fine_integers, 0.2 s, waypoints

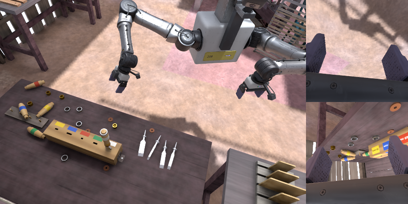R 222 -663 156, 16 -47 -87, 94 33 0, 94. L 450 3 265, 0 0 -100, 0 -100 0, 94. Base. Camera 996 -615 983, -60 14 -79, 15 99 6
22187,-66301,15644,15516,21909,-4171,9400,44953,275,26514,31405,7,13,9400,0,0,0

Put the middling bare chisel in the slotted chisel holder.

22095,-66317,15643,15502,21904,-4168,9400,44884,254,26488,31417,5,-1,9400,-1368,-2708,1255
